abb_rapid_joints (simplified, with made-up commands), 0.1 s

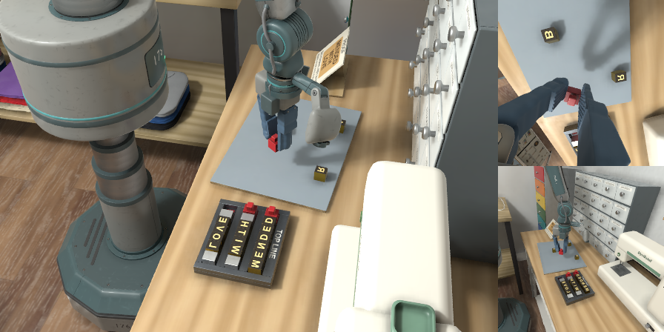R joints 28 48 112 1 19 106, 467 -232 841, 1 0 -100, 71 -70 0, 23. Torso joints 266. Camera 489 -1059 1581, -8 71 -70, 100 9 -2
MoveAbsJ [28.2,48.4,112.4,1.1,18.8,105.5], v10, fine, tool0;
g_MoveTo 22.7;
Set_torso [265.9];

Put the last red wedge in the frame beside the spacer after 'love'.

MoveAbsJ [35.1,48.2,113.0,-0.1,18.1,85.3], v400, fine, tool0;
g_MoveTo 0.0;
